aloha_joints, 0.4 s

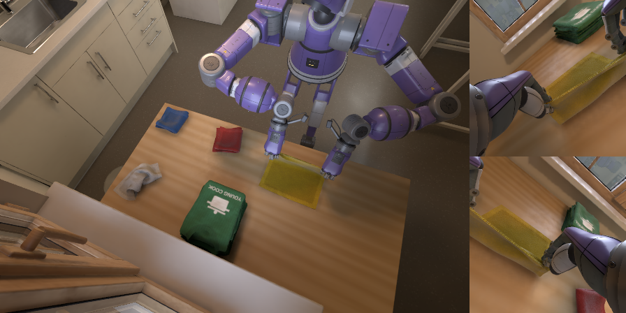R joints 109 28 -100 117 49 -82 95, 456 -14 913, -12 0 -99, 99 0 -12, 0, tips 17 49 120, 23 56 126, 6 54 125, -13 49 122. L joints 72 61 -60 126 41 -73 55, 467 189 912, -3 0 -100, -99 13 3, 0, tips 15 -42 124, 22 -51 126, 4 -46 125, -12 -47 122. Torso joints 441. Base. Camera 908 73 1816, -37 -24 -90, -39 92 -8
[1.262, 1.056, -1.055, 2.200, 0.711, -1.268, 0.966, 0.00, 0.015, -0.042, 0.124, 0.022, -0.051, 0.126, 0.004, -0.046, 0.125, -0.012, -0.047, 0.122, 1.902, 0.483, -1.752, 2.038, 0.854, -1.437, 1.659, 0.00, 0.017, 0.049, 0.120, 0.023, 0.056, 0.126, 0.006, 0.054, 0.125, -0.013, 0.049, 0.122, 0.441, 0.000, 0.000, 0.000]

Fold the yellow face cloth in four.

[1.367, 0.888, -1.068, 1.899, 0.843, -1.321, 0.827, 0.00, 0.022, -0.084, 0.097, 0.017, -0.022, 0.110, 0.005, -0.034, 0.117, -0.012, -0.047, 0.122, 1.900, 0.445, -1.740, 1.804, 0.943, -1.320, 1.491, 0.00, 0.021, 0.079, 0.100, 0.019, 0.029, 0.112, 0.005, 0.041, 0.118, -0.013, 0.049, 0.122, 0.442, 0.000, 0.000, 0.000]
